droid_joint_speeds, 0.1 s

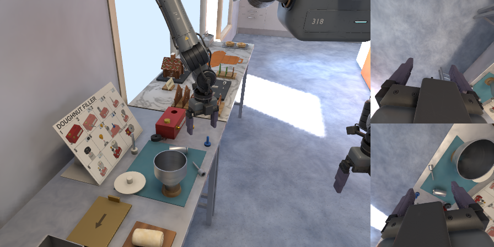R joints 23 101 -83 133 -33 -26 78, 146 -430 244, 0 0 -100, 50 -86 0, 94. L joints 19 -7 -36 88 19 -108 18, 463 -6 270, 0 0 -100, 0 -100 0, 94. Torso joints 721. Base. Camera 1027 -455 827, -84 -4 -54, -5 100 0

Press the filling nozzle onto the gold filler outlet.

[-0.20, -0.58, -0.17, -0.59, 0.39, -0.12, -0.30, 0.43, -0.01, 0.00, 0.00, 0.01, 0.00, 0.00, 0.00, 0.00, 0.001, 0.000, 0.000, 0.00]
